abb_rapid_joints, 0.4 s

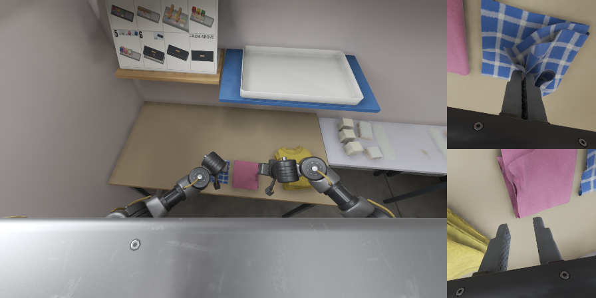R joints 10 29 -36 109 -56 -65 107, 423 -186 890, 38 13 -91, 10 98 19, 30. L joints 14 4 -53 85 11 -78 35, 460 36 841, 35 0 -94, 11 99 4, 3. Torso joints 941. Base. Head 0 60. Camera 117 0 1620, 50 0 -87, 0 -100 0
T_ROB_R: MoveAbsJ [10.3,29.1,-36.1,109.0,-55.7,-65.0,107.3], vmax, fine, tool0;
T_ROB_R: g_MoveTo 29.9;
T_ROB_L: MoveAbsJ [14.1,4.4,-53.0,84.9,11.0,-77.5,35.3], vmax, fine, tool0;
T_ROB_L: g_MoveTo 3.0;
Set_torso [941.4];
Set_base [0.0,0.0,0.0];
Set_head [0.1,60.0];

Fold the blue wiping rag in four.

T_ROB_L: MoveAbsJ [15.6,1.9,-56.9,77.9,13.0,-74.2,37.1], vmax, fine, tool0;
T_ROB_L: g_MoveTo 0.0;
Set_base [0.1,0.0,0.0];
